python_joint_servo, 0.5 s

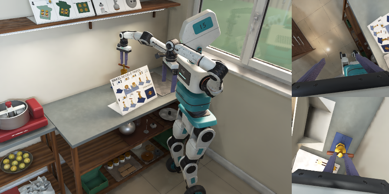R joints 122 18 113 66 -133 -76 -110, 400 -633 251, 0 0 -100, 60 -80 0, 33. L joints 151 38 -111 104 140 -100 61, 333 167 452, 0 0 -100, 0 -100 0, 128. Torso joints 400. Base. Camera 956 1436 1222, -30 -80 -52, -94 33 5
right.servo_j([2.126, 0.323, 1.978, 1.154, -2.316, -1.324, -1.912])
right.gripper.move(0.033)
left.servo_j([2.639, 0.664, -1.929, 1.807, 2.436, -1.737, 1.064])
left.gripper.move(0.128)
torso.move(0.400)
base.move(0.000, 0.000, 0.000)

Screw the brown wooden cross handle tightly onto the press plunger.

right.servo_j([2.146, 0.336, 2.019, 1.160, -2.362, -1.293, -2.205])
right.gripper.move(0.000)
left.servo_j([2.640, 0.664, -1.928, 1.806, 2.437, -1.738, 1.063])
